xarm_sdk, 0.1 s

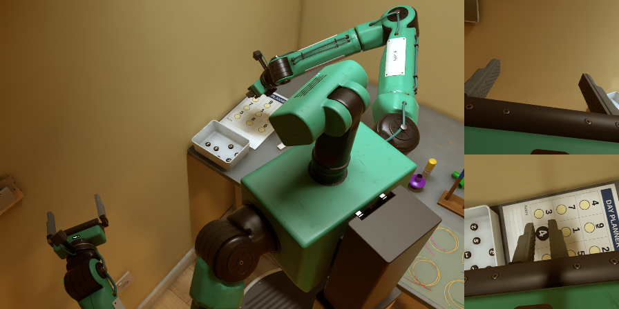R 635 -243 163, 58 13 -80, 24 -97 1, 19. L 433 473 323, 97 -24 -7, -23 -97 6, 110. Base. Camera -268 441 1213, 53 -34 -78, -58 -81 -4
right.set_servo_cartesian([635.1, -243.1, 163.3, 179.1, -36.5, 14.3])
right.set_gripper_position(145)
left.set_servo_cartesian([432.7, 473.3, 322.8, 141.0, -84.8, 25.3])
left.set_gripper_position(850)
base.move(0.0, 0.0, 0.0)

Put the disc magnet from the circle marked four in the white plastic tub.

right.set_servo_cartesian([604.5, -212.5, 167.9, 180.1, -33.5, 17.8])
right.set_gripper_position(0)
left.set_servo_cartesian([433.0, 473.4, 322.7, 141.0, -84.8, 25.2])
base.move(-0.1, 0.0, 0.0)
